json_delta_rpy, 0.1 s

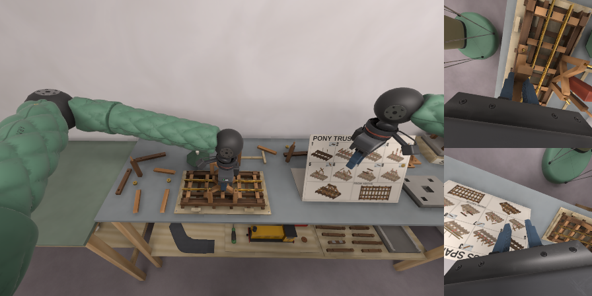R 542 -428 1162, 0 0 -100, -54 84 0, 30. L 529 2 1041, 0 7 -100, 100 1 0, 17. Base. Head 1 43. Camera 146 -4 1594, 73 2 -69, 3 -100 0

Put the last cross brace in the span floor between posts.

{"left": {"position": {"x": 0.1, "y": 0.6, "z": -2.0}, "rotation": {"roll": -1.4, "pitch": 0.0, "yaw": 0.0}, "grip": 0.00}}
